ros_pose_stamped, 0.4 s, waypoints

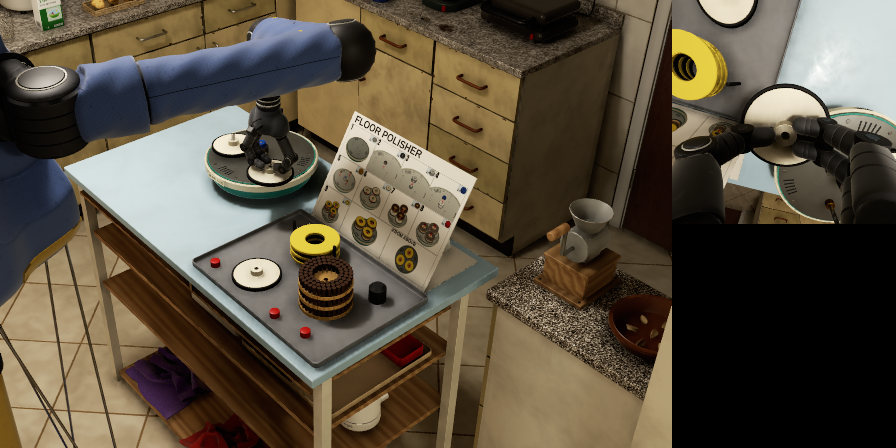R 762 -229 153, -1 0 -100, 9 100 0, 19, tips 0 -21 158, 15 19 160, -15 21 161. Base. Camera -885 -1337 1393, 71 40 -58, 49 -87 1
pose: {position: {x: 0.7621, y: -0.2289, z: 0.1528}, orientation: {x: -0.046, y: -0.999, z: 0.001, w: 0.005}}
gripper: {position: 0.0187}
thumb: {thumb_x: 0.0000, thumb_y: -0.0214, thumb_z: 0.1583}
index: {index_x: 0.0152, index_y: 0.0189, index_z: 0.1602}
middle: {middle_x: -0.0152, middle_y: 0.0207, middle_z: 0.1605}
base: {forward: 0.0000, left: 0.0000, turn_left: 0.000}

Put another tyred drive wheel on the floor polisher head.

pose: {position: {x: 0.8874, y: -0.1705, z: 0.1929}, orientation: {x: -0.046, y: -0.999, z: 0.001, w: 0.002}}
gripper: {position: 0.0040}
thumb: {thumb_x: 0.0000, thumb_y: -0.0144, thumb_z: 0.1543}
index: {index_x: 0.0152, index_y: 0.0127, index_z: 0.1570}
middle: {middle_x: -0.0152, middle_y: 0.0128, middle_z: 0.1565}
